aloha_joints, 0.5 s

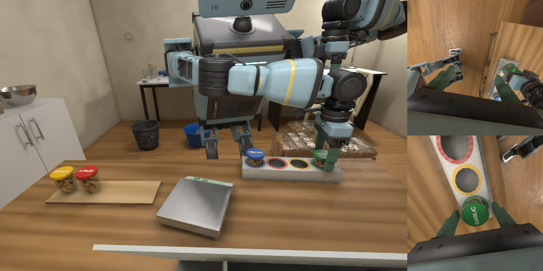R joints 118 -10 -94 65 -90 85 5, 505 122 61, -1 0 -100, -94 34 1, 74. L joints 151 57 -92 136 -62 94 -30, 333 218 240, 0 -1 -100, 94 -33 0, 92. Torso joints 358. Base. Camera 912 -284 377, -89 13 -44, 17 98 -5
[2.631, 0.996, -1.611, 2.371, -1.079, 1.638, -0.517, 0.84, 2.063, -0.172, -1.647, 1.127, -1.571, 1.492, 0.079, 0.67, 0.358, 0.000, 0.000, 0.000]

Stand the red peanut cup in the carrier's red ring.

[2.631, 0.994, -1.611, 2.370, -1.078, 1.638, -0.516, 0.84, 2.117, -0.091, -1.610, 1.239, -1.539, 1.537, 0.108, 0.67, 0.358, 0.000, 0.000, 0.000]
